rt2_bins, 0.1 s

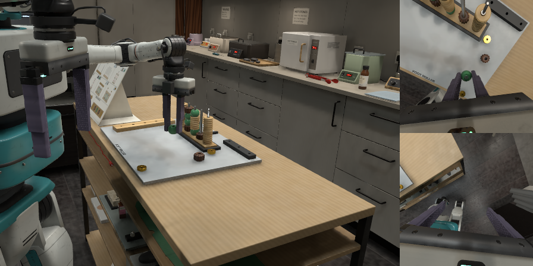R 318 -195 274, 0 0 -100, 0 -100 0, 128. L 375 347 121, 0 -1 -100, 97 -25 0, 32. Base. Camera 655 -749 493, -16 93 -32, 98 18 3

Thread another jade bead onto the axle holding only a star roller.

0 128 128 128 128 128 128 0 134 143 137 127 128 132 211 128 128 128
